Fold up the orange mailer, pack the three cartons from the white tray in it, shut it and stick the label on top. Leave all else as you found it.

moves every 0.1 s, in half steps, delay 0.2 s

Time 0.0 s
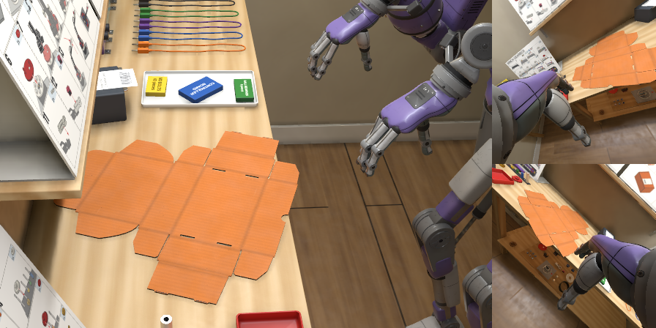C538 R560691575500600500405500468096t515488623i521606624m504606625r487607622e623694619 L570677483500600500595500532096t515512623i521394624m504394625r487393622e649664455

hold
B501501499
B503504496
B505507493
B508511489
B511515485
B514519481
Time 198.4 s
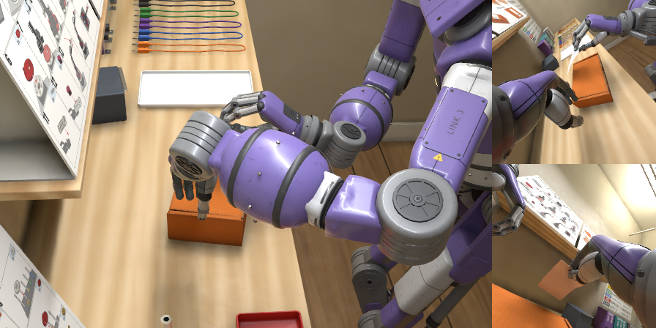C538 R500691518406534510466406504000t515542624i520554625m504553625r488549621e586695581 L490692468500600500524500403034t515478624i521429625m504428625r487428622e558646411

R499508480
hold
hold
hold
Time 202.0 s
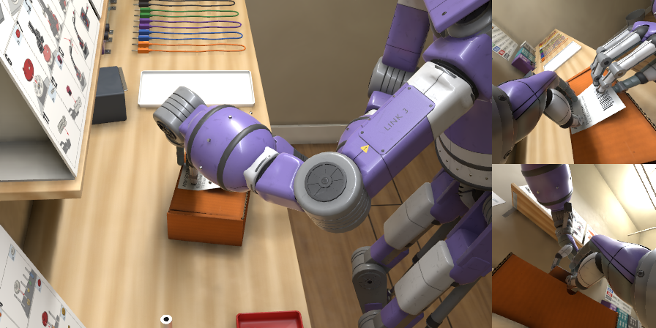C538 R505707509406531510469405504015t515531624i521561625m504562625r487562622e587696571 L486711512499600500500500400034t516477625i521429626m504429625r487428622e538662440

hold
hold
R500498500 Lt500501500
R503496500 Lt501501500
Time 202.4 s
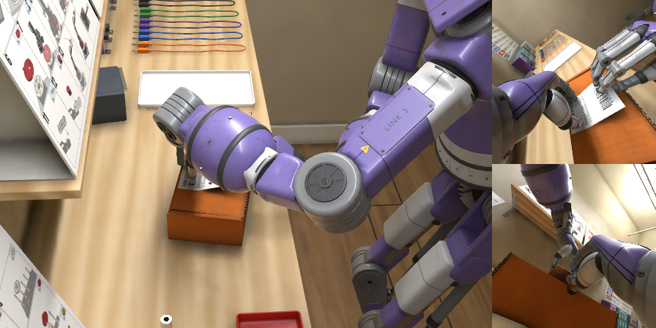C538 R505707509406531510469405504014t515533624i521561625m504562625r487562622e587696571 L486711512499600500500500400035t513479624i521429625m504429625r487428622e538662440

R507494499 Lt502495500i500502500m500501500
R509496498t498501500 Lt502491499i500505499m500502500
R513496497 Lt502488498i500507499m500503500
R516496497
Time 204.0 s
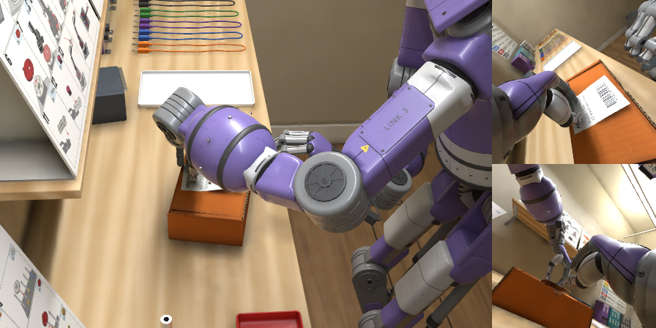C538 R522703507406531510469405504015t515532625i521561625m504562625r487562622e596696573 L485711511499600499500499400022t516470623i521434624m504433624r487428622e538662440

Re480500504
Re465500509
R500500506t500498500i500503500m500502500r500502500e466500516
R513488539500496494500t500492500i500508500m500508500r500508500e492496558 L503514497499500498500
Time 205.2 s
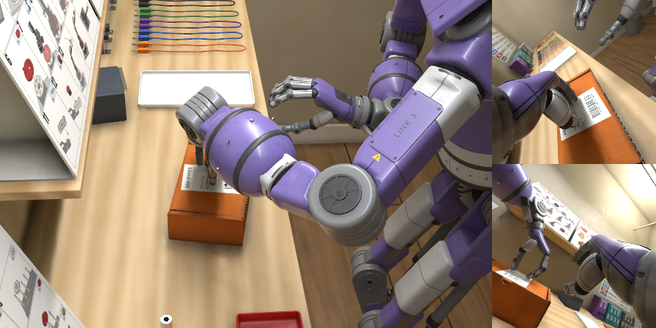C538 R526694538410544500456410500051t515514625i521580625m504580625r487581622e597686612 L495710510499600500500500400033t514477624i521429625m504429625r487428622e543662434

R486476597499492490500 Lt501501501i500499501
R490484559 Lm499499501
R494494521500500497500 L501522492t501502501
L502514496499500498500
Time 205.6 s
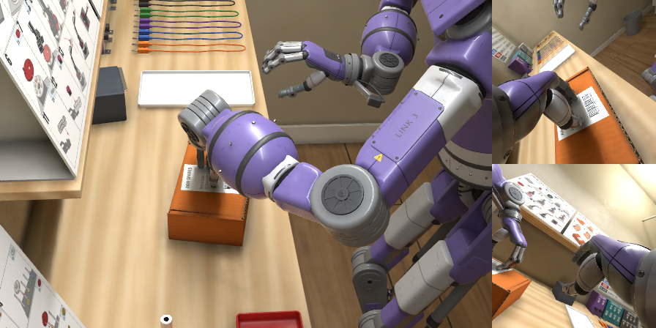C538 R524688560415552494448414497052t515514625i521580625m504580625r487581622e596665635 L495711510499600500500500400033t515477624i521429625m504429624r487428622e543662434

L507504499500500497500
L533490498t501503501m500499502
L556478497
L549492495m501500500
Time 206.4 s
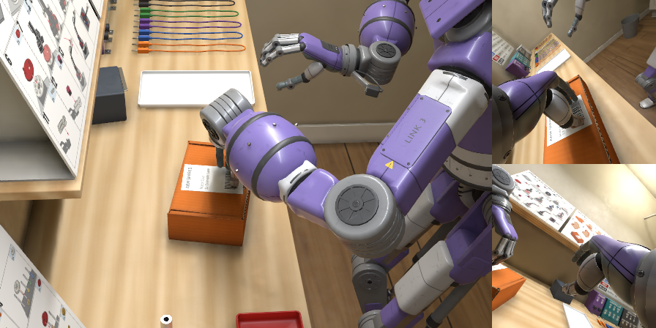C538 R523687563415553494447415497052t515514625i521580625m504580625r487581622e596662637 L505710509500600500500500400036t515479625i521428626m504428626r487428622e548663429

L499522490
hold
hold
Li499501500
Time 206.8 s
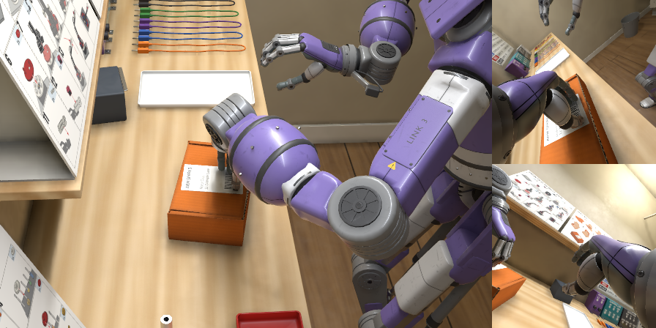C538 R524687563415553494447415497052t515514625i521580625m504580625r487581622e596662637 L505711509499600500500500400035t516478624i521428625m504429625r487428622e549663428

hold
R496502498 Lt499500501
Lm501500501
hold
Lt499501500
Li500502500
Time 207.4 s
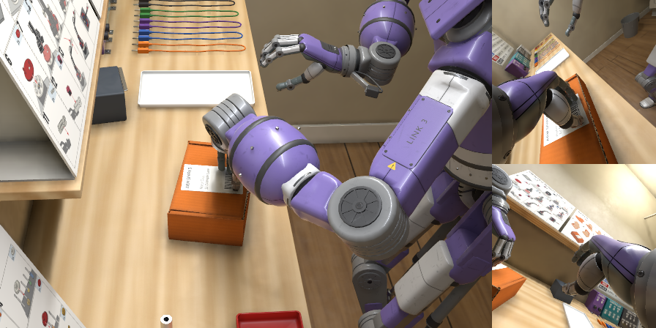C538 R523688563415553494447415497052t515514625i521580625m504580625r487581622e596663637 L505711509499600500500500400035t515477625i521428625m504428625r487428622e549663428

L500520494
L500512497499500498500t498501500m500500501
L500496500500500497500t498504500i499499500m500497501r500497500
L502460499t498511500i499492500m500490501r500491500e489480491
L501422492500496500500t500510500i500491500m500488500
L501414465500486500500t501506500m500494500
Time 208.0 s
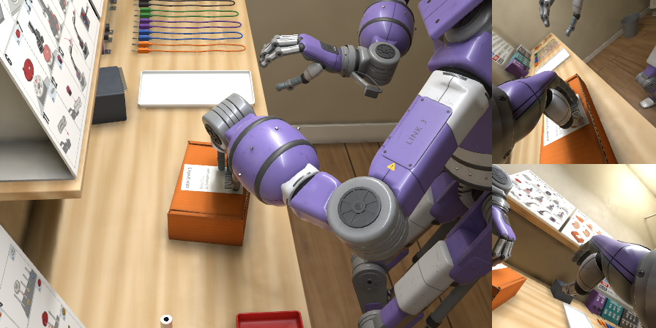C538 R523688562415553494447415497052t515514625i521580625m504580625r487581622e596663637 L505711509500600500500500400035t515478625i521428625m504428625r487428622e549663428

L503428436500474500500t501501500m500499499
L503450418502470499500
L502462405502468499500
L504470404499468498500
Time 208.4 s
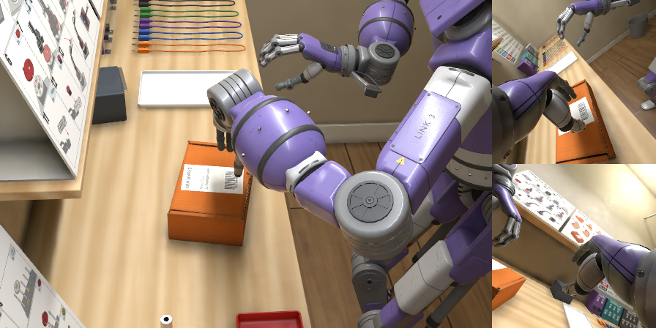C538 R523688563415553494447415497052t515514625i521580625m504580625r487581622e596663637 L505695502499600500510500401053t515487625i521420625m504418626r487419622e551655420

L504470404499470498500
L504470404500470500500
L504470404500470500500
L503474415500474500500
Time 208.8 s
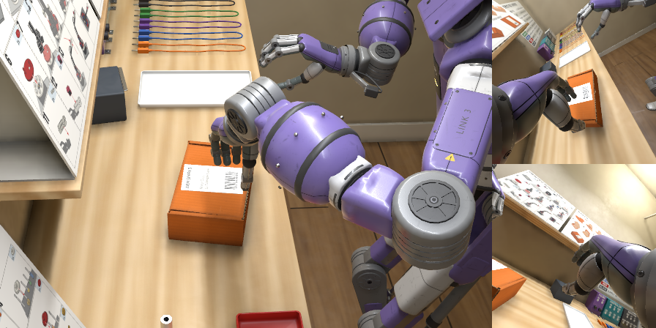C538 R523688562415553494447415497052t515514625i521580625m504580625r487581622e596663637 L506687482500600500533500406053t515487625i521420625m504419625r487419622e564643407

L503480434499478498500
L501484449499482498500
L500488463500488500500
L500494479500494500500
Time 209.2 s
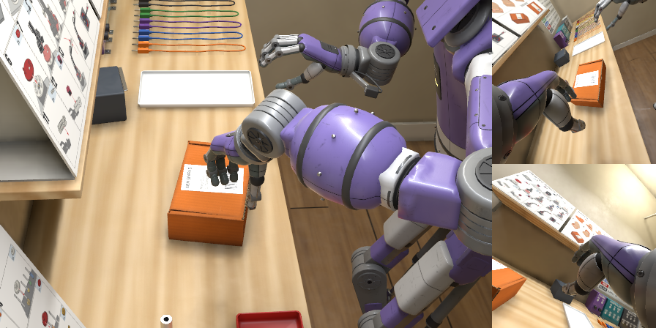C538 R523688562415553494447415497052t515514625i521580625m504580625r487581622e596663637 L507682464499600500551500414053t515487625i521420625m504419625r487419622e577628400

hold
hold
hold
hold
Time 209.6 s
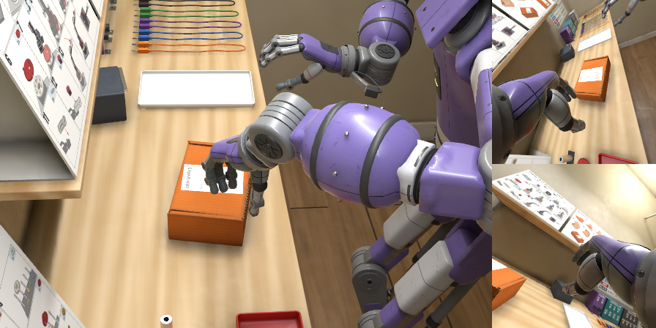C538 R523688562415553494447415497052t515514625i521580625m504580625r487581622e596663637 L507680459499600500556500417053t515487625i521420625m504419625r487419622e580623399

hold
hold
hold
hold
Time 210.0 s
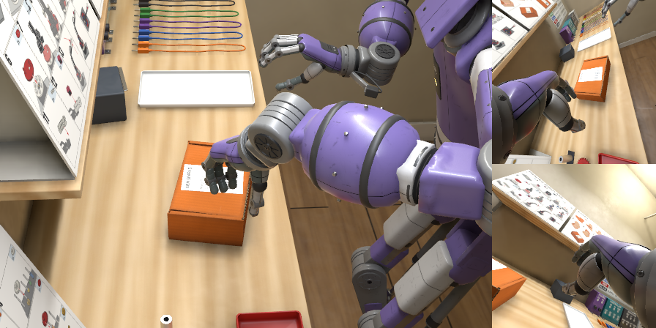C538 R523688562415553494447415497052t515514625i521580625m504580625r487581622e596663637 L507680459500600500556500417053t515487625i521420625m504419625r487419622e580623399

hold
hold
hold
hold
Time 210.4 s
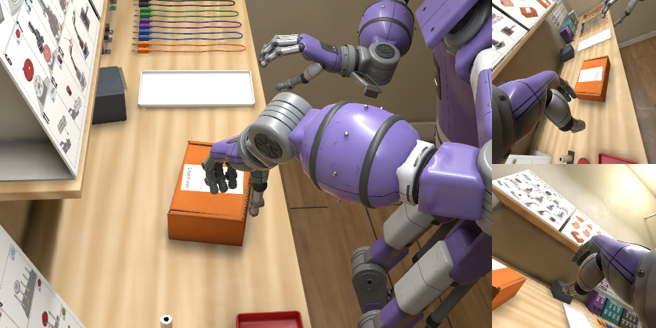C538 R523688562415553494447415497052t515514625i521580625m504580625r487581622e596663637 L507680459500600500556500417053t515487625i521420625m504419625r487419622e580623399

done
